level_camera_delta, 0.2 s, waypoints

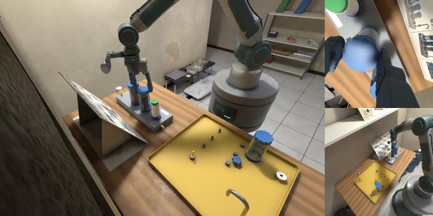R -137 407 635, 0 100 -1, -100 0 2, 55. Base. Camera 569, -3 64 77, 100 4 0

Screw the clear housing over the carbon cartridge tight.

R501500505501521500490 B500500500
